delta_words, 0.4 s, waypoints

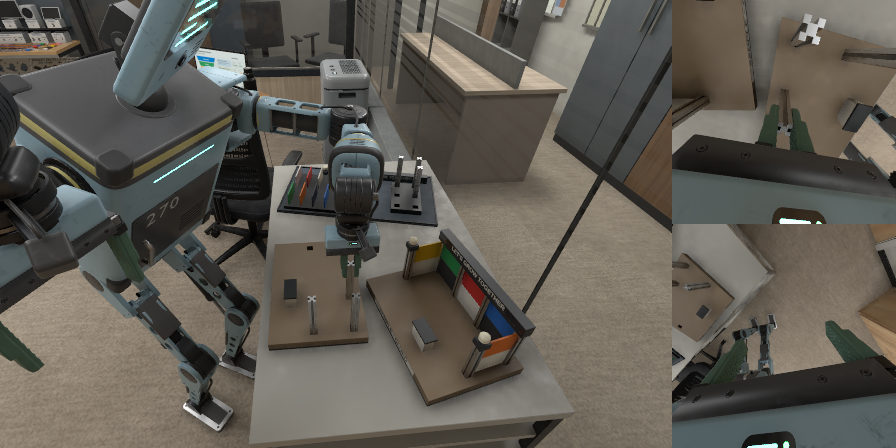R -263 305 226, 1 100 1, -41 1 -91, 110. L 37 583 542, 0 100 0, -100 0 -9, 16. Base. Camera 699, 0 63 77, 100 -1 0

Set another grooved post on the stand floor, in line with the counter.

R right 0 L down 4 tipaway 0 close 16 B500500500
